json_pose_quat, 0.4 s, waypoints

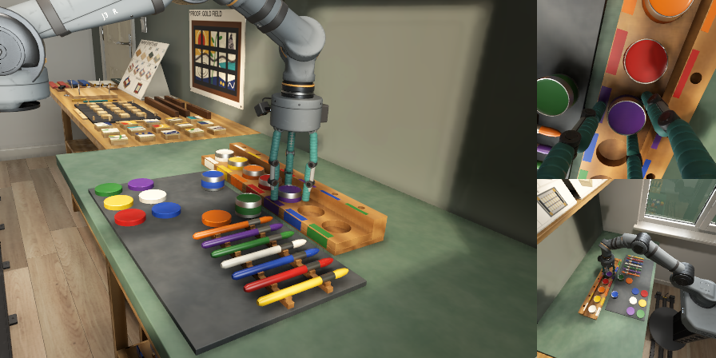R 686 -97 841, 0 1 -100, 53 85 0, 59. Base. Camera 183 -732 1158, 54 77 -34, 83 -56 5
{"arm": {"position": [0.686, -0.097, 0.841], "rotation": [0.002, -0.273, -0.962, -0.003], "gripper": 0.059}, "base": [0.000, 0.000, 0.000]}

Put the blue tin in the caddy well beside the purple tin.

{"arm": {"position": [0.686, -0.097, 0.848], "gripper": 0.062}}
